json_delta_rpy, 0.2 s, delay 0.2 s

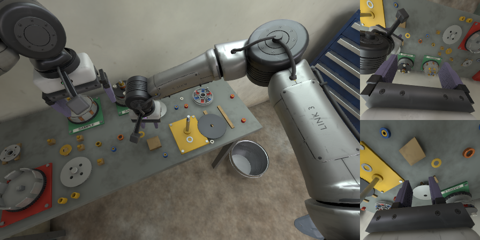R 533 -43 89, 5 -2 -100, 40 92 0, 39. L 522 78 295, 0 0 -100, 0 100 0, 94. Base. Head -24 59. Camera 222 -28 585, 47 -21 -85, -41 -91 0

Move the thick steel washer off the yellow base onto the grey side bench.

{"right": {"position": {"x": -23.3, "y": -27.2, "z": 25.8}, "rotation": {"roll": 0.5, "pitch": 0.5, "yaw": 4.7}}}
